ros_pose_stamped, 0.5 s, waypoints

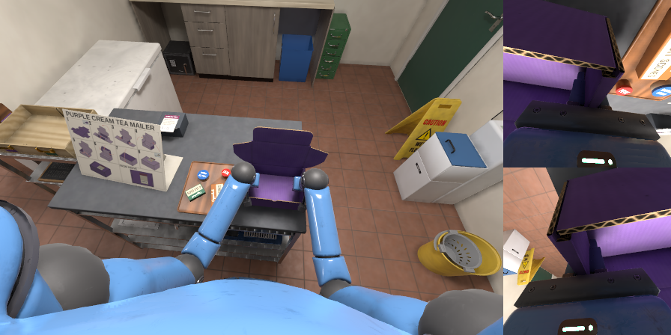R 525 -154 68, 37 -1 -93, 2 100 0, 13. L 527 66 68, 37 -1 -93, 1 100 0, 13. Base. Camera 101 8 837, 55 6 -84, 10 -99 0
right_pose: {position: {x: 0.5251, y: -0.1544, z: 0.0678}, orientation: {x: 0.009, y: 0.982, z: -0.001, w: 0.190}}
right_gripper: {position: 0.0133}
left_pose: {position: {x: 0.5265, y: 0.0661, z: 0.0681}, orientation: {x: 0.007, y: 0.982, z: -0.002, w: 0.189}}
left_gripper: {position: 0.0133}
base: {forward: 0.0000, left: 0.0000, turn_left: 0.000}

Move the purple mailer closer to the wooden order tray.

right_pose: {position: {x: 0.5250, y: -0.1551, z: 0.0488}, orientation: {x: 0.009, y: 0.982, z: -0.001, w: 0.190}}
right_gripper: {position: 0.0051}
left_pose: {position: {x: 0.5246, y: 0.0668, z: 0.0504}, orientation: {x: 0.003, y: 0.982, z: -0.002, w: 0.188}}
left_gripper: {position: 0.0039}
base: {forward: 0.0001, left: 0.0002, turn_left: 0.000}
